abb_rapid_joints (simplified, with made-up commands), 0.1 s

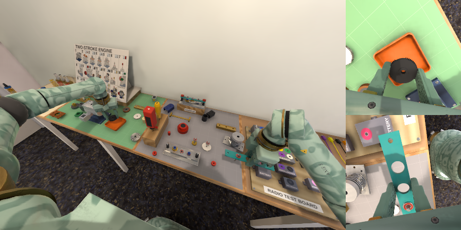R joints 50 31 -42 114 162 164 72, 439 -182 125, 0 1 -100, -100 0 0, 27. L joints 76 69 -82 73 112 -89 70, 483 530 66, 0 0 -100, -63 78 0, 45. Torso joints 302. Base. Head 20 45. Camera 156 28 561, 67 24 -71, 34 -94 0
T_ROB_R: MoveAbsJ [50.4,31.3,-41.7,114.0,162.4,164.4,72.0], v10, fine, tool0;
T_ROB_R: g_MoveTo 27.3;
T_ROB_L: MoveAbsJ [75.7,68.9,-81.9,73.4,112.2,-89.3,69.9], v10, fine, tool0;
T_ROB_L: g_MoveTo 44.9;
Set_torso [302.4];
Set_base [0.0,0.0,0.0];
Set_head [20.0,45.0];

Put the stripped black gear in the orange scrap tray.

T_ROB_R: MoveAbsJ [50.4,31.3,-41.7,114.1,162.4,164.4,72.1], v10, fine, tool0;
T_ROB_R: g_MoveTo 0.0;
T_ROB_L: MoveAbsJ [74.2,66.6,-84.7,70.2,110.7,-83.7,67.0], v200, fine, tool0;
T_ROB_L: g_MoveTo 35.4;
Set_base [-0.1,0.1,0.0];
